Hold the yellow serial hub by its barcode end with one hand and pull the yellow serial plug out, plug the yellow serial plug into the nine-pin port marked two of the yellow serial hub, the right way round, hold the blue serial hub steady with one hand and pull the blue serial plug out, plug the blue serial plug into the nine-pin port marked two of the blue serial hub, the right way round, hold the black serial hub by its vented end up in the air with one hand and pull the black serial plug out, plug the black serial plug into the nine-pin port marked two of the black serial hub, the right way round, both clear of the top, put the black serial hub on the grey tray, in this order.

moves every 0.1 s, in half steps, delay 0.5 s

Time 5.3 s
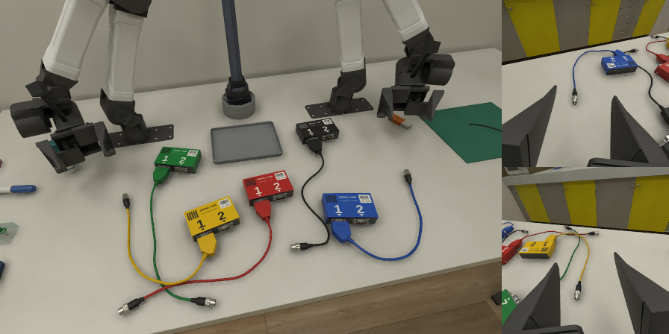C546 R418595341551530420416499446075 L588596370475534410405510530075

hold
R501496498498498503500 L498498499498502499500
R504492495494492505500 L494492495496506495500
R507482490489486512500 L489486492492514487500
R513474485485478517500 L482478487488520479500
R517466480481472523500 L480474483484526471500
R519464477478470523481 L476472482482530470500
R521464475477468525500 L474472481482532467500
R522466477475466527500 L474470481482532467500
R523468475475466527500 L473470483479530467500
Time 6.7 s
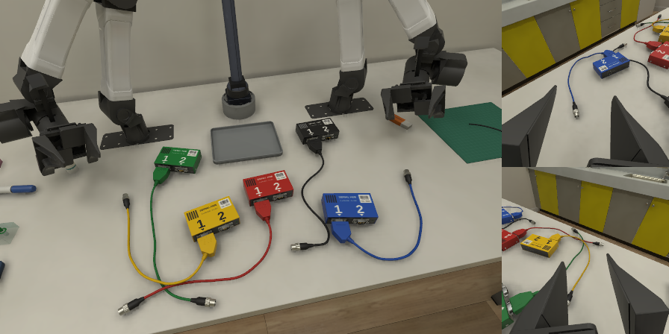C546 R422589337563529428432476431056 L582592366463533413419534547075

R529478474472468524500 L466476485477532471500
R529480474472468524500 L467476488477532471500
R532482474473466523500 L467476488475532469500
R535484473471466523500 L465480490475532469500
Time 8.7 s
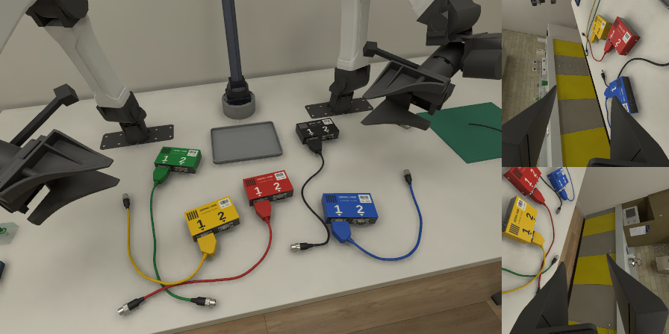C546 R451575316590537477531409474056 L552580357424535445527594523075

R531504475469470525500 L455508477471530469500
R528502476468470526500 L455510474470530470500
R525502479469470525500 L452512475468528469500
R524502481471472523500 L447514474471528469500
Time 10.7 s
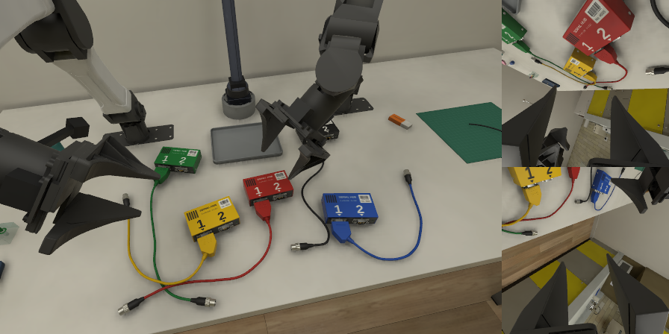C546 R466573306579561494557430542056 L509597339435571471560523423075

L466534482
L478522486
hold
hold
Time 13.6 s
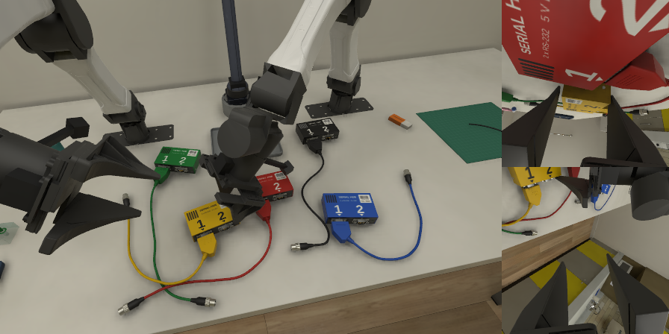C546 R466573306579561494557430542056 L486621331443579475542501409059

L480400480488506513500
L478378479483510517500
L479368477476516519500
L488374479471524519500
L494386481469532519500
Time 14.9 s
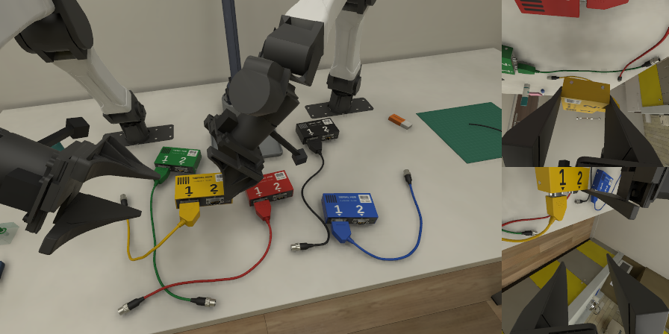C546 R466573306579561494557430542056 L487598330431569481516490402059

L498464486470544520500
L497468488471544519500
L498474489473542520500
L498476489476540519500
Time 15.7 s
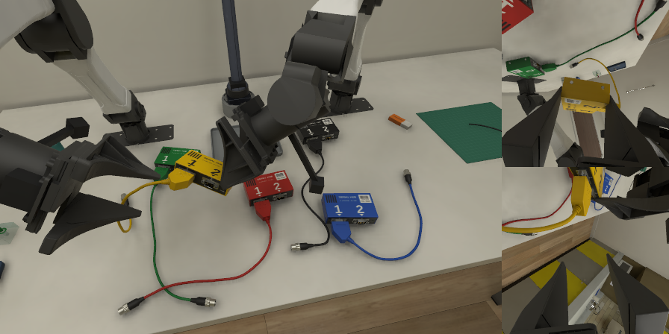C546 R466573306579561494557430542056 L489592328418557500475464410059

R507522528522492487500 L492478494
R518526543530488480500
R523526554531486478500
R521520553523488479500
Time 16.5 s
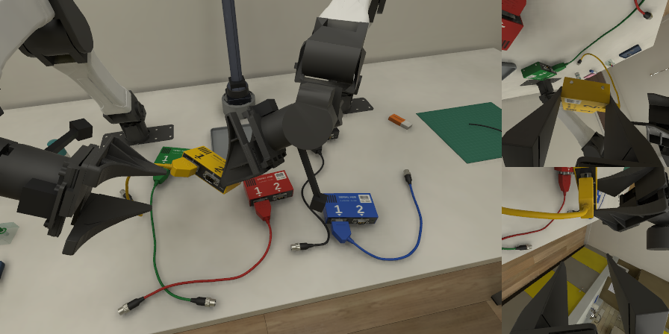C546 R467576310584555504549421537056 L490591327416553511459452422059

hold
hold
hold
R501496508500500503500
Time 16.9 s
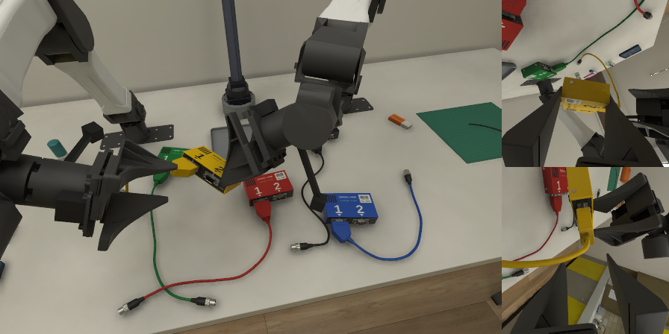C546 R470580317587548513543415530056 L490591327416553511459452422059

R501498513501502506500
R499500522504504508500
R502502528506506509500
R505506534506504509500
R507510538
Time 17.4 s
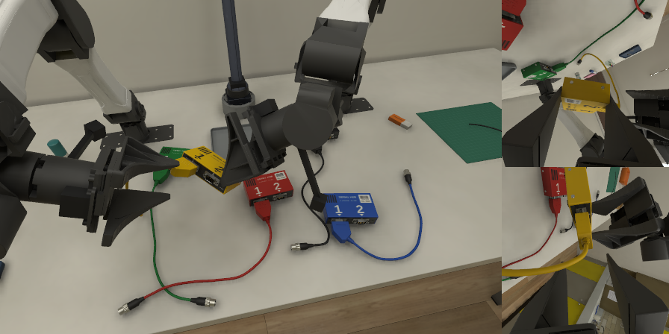C546 R470580318587548513542415531056 L490591327416553511459452422059

R508512536502502504500
R508512533
R508508526
R507506518
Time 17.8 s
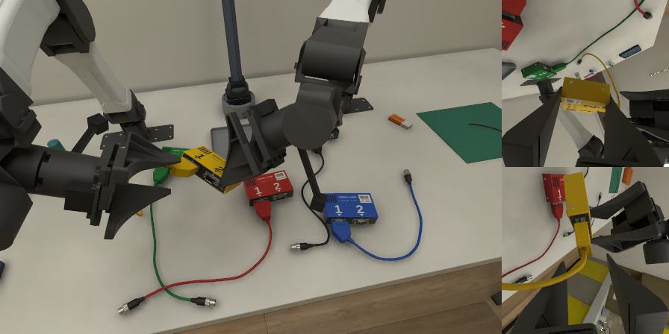C546 R470580321585551513546416527056 L490591327416553511459452422059

hold
hold
R501500506
R501500506499500502460
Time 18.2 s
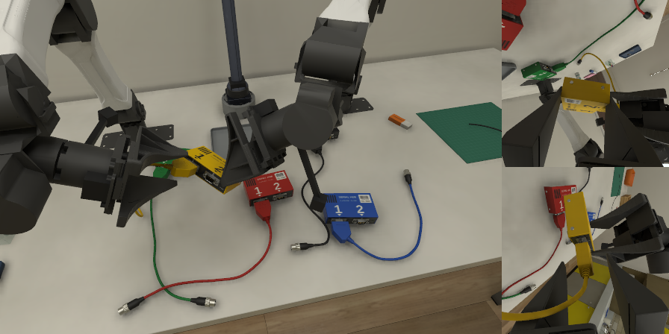C546 R471582326585552513548416525056 L490591327416553511459452422059

R501500506499500502460
R499498504499500502460
R500498503499500502473
hold
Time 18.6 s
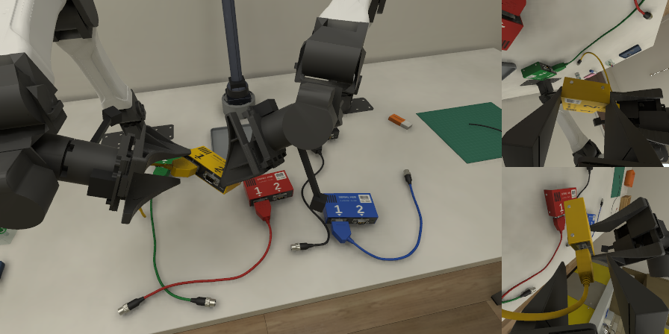C546 R472583328585552513548416525056 L490591327416553511459452422059

hold
hold
hold
R497492488488502499500 L499504519509504502500
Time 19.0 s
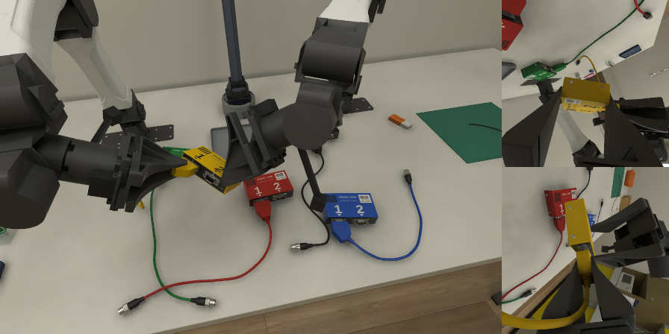C546 R472583328585552513548416524015 L490591327416553511459452422059

R494486471481504496500 L505526544522504494500
R492480457474506495500 L518544567538504486500
R490474443466508492500 L528562590551504478500
R485466429457508491500 L538576614561504471500
R483460415448510489500 L549588640574504463500
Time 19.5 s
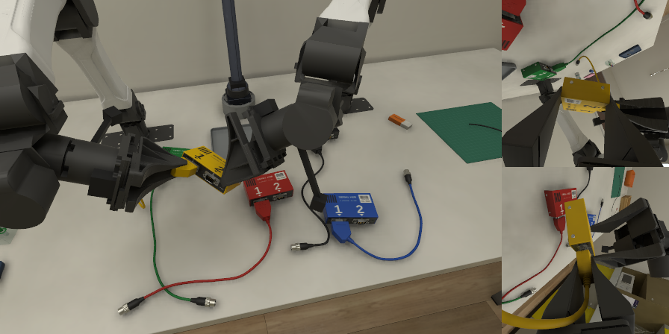C546 R472583328585552513548416524015 L490591327416553511459452422059

R478450402441512486500 L560600665588506455500
R474442389433514486500 L571608691601506447500
R472434383429514485500 L577610703606508444500
R483442425449508488500 L553562641573506462500
R501472476480500493500 L519504549524502491500
R508492503500496497500 L489476485490498510500
R507504518513496499500 L468466449472498522500
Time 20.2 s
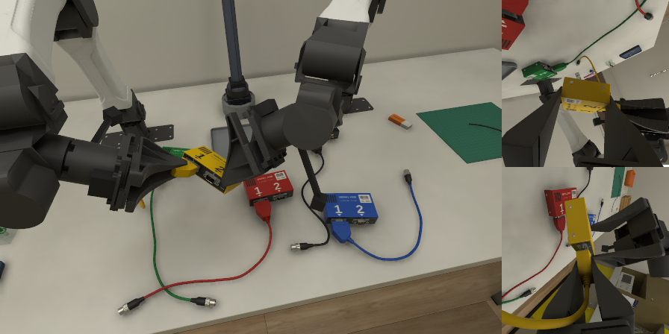C546 R471583327585552511548416525015 L490592329417554513458455421059

R507510525520494500500 L459452430463498527500
R509514529524492501500 L456440421459498532500
R510512530526492502500 L456428418456498532500
R512510531526492502500 L459418418455498534500
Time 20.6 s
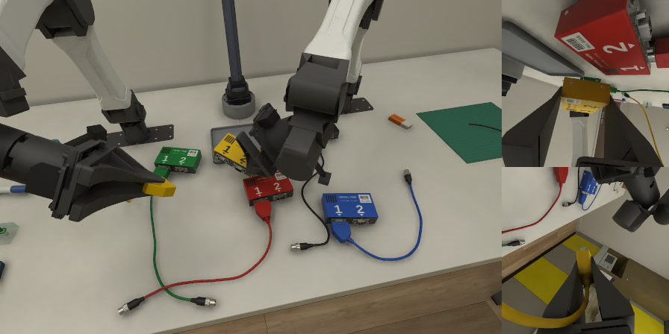C546 R467577312588547491546424545015 L501608355434561543451508413059

R514506528525492503500 L462410420455498534500
R523508519522492504500 L467406426456498532500
R533510509521492505500 L473408435460500530500
R542516494514494505500 L480422456469500525500
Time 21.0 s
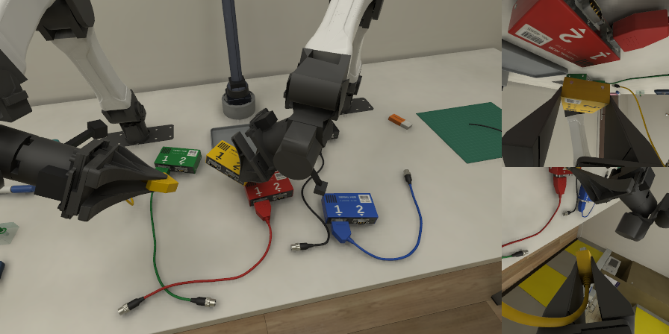C546 R468579316587549497546420539015 L496606345428561533451490413059

R547520480506498505500 L487440473
R543518479
R533514482
R519508487
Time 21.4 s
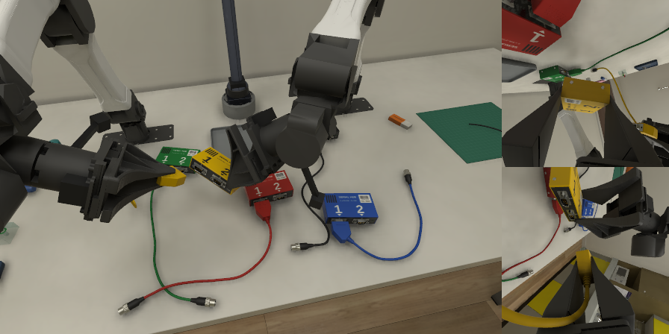C546 R469580320586551507547417529015 L492599334421557520455467417059

hold
hold
hold
hold
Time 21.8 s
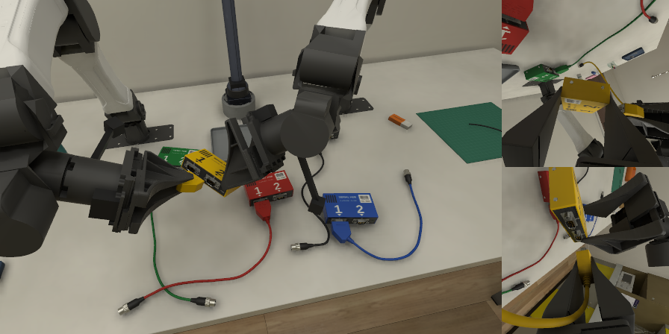C546 R477583319584552513548416525015 L490593328417554513459454421059

R509506504501498498500
R511508515
R510514520504498498500
R509512519
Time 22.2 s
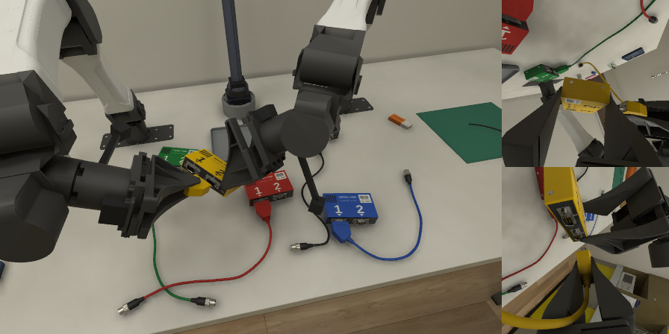C546 R478584318584552513548416524015 L490593328417554513459454421059

R506502512
hold
hold
hold
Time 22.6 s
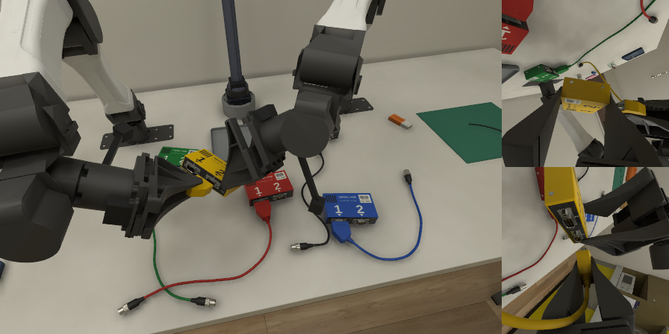C546 R479585319584552514548416525015 L490593328417554513459454421059

R505498506502498501500
R505506506502496504500
R505508506
L492454491
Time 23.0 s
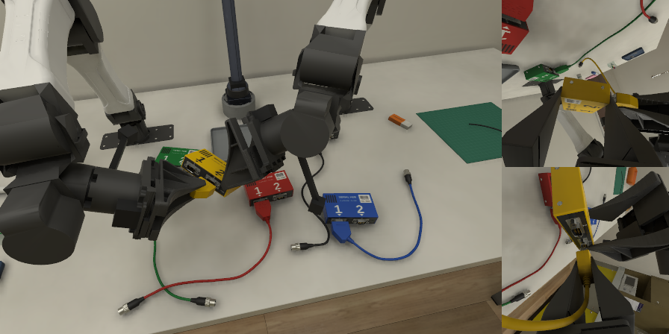C546 R480588320584552515548416523015 L490593328417554513459454421059

R505510511506498505500 L487444481484502515500
R506512519511496505500 L482430470476504519500
R507514528515496506500 L478416459468504524500
R506516532517494507500 L474404451460504528500
R506516532517494507500 L473402448460504528500
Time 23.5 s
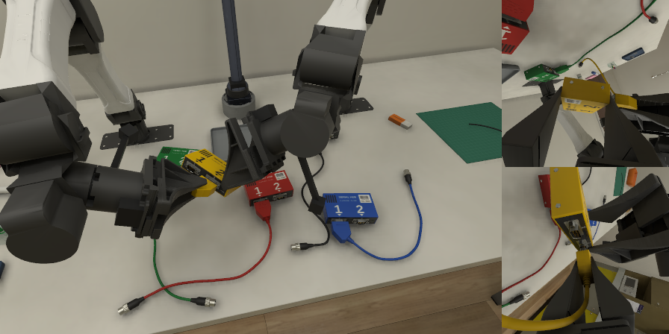C546 R480588321584553516549416523015 L490593328417554513459454421059

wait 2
R510518547525492511500 L468376432445506534500
R514520562532490511500 L463348416430508541500
R516516579539490511500 L456320401416508547500
R519514596543488512500 L451290387402510552500
R521516610552488513500 L449260376387510559500
R522520625559486514500 L449230366374512564500
R524522637565484516500 L448202358362512570500
R525526645570484516500 L449180353352512573500
R524528649 L449174353350512573500
R523528648574484517500 L446178357351514572500
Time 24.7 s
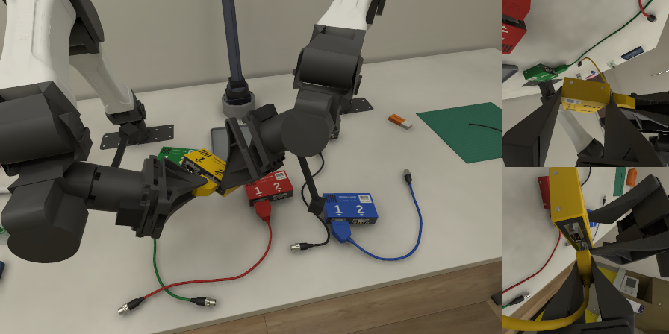C546 R480587322583552517549415522015 L490592327416553512459452422059

R521526637570484516500 L448204365363512565500
R520522621564484515500 L449232371376510561500
R518520607555486513500 L450264379390510556500
R517518592547488510500 L453294391405508549500
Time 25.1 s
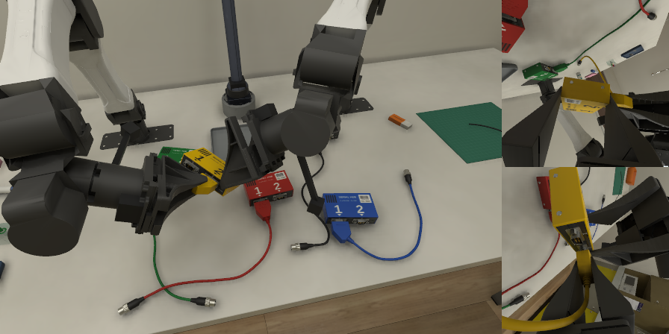C546 R481587323584552516548415522015 L489591326415551511460451423059

R515514578540490507500 L458324405418508544500
R514512565531490505500 L463352418433506538500
R513508549523492502500 L470380433446504530500
R511504535517494500500 L475406449461504523500
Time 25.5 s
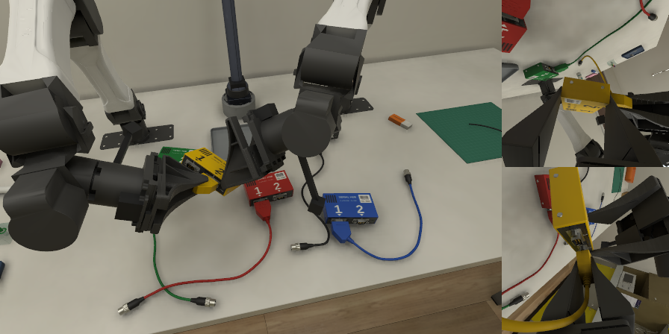C546 R481588323585551514547415522015 L490592327415552512460452422059

R507498520508496499500 L484432468475502517500
R504494505501498496500 L489458487490502510500
R500488493494500495500 L497480508503500502500
R499484482488502493500 L504498525514500498500
R498482479 L508502526517498497500
R501482481488502493500
L505502526515500496500
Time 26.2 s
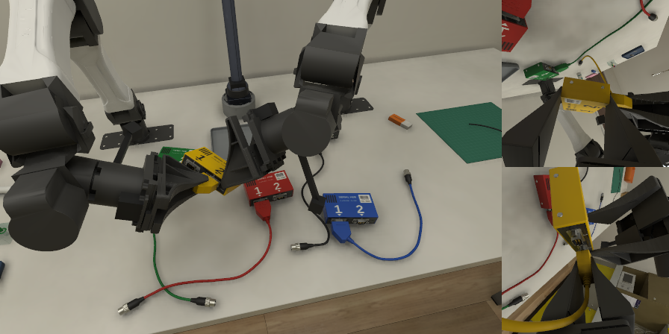C546 R481587323585550513547415522015 L490592328416553513459454422059

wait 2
R502488494492500497500 L500486507505500504500
R502494504498498499529 L493474492494502508500
R502494504500498500500 L489472492493502510500
R500494503 L489472492
L489472492493502510500
R500494497498500499500
R495494489
R489490477500500500500
R479484457499502502500
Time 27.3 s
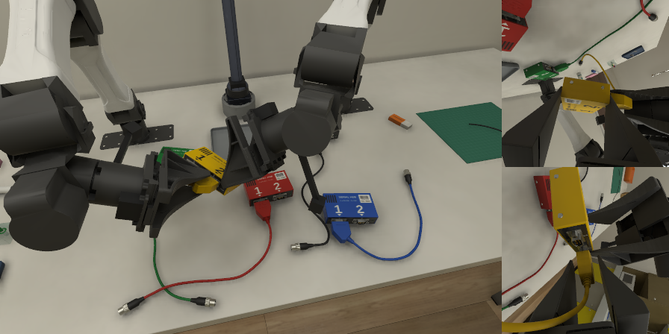C546 R481587323586550512547415522043 L490592328416553513458454421059

R468478442495504506500
R459470428489506512500 L489474495
R450462419483508517500 L488474499494500508500
R450462419480508517500 L487476501498494506500
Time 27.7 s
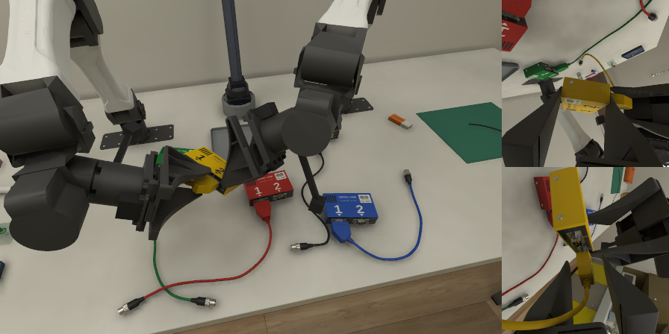C546 R480587322586550512547415522044 L490592328416553513458454421059

R456468431483508517500 L486478505502488504500
R468480452488506513500 L484478505507480500500
R481492471 L481476506508472499500
R488500486 L482476501510468497500
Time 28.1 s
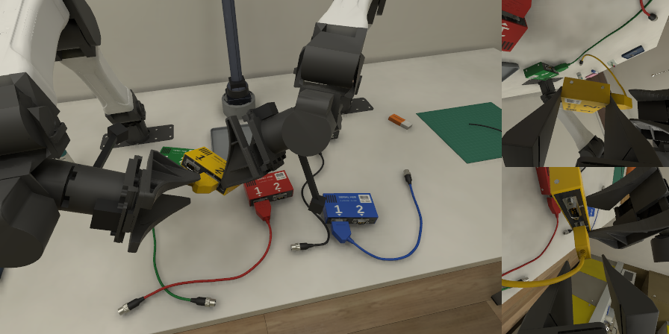C546 R477584316585552510549416523044 L490592328416553513458454421059

R493504492 L483478500511464495500
L484478498512464497500
L484480498512462497500
L484484498512464497500
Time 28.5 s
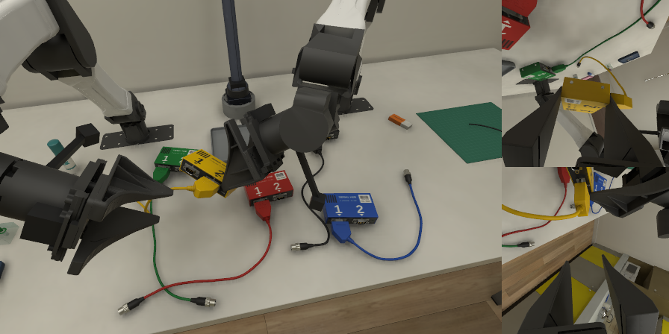C546 R470576302580560499558424531044 L489593329416554510464459416059

L484490498514464495500
L485498497514464495500
L484510495514464495500
L482516494514462495500
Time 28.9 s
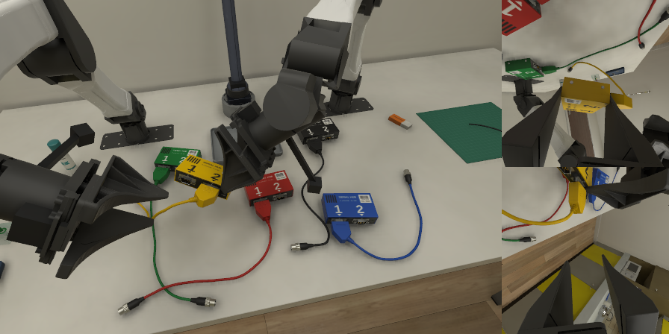C546 R469575301579561499559425531044 L488594329419559499478469407059

L480520493514462495500
L480524490514462495500
L478528489514464495500
L483540493514468495500
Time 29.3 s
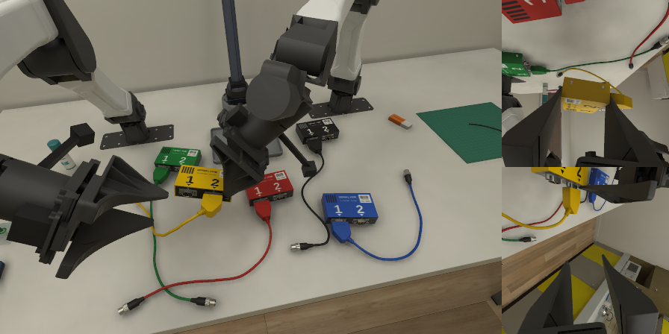C546 R469575301579561499559425531044 L487597330426566488501484401059

L486550495511474495500
L491560496505482496500
L497570500502490497500
L502572504502494497500
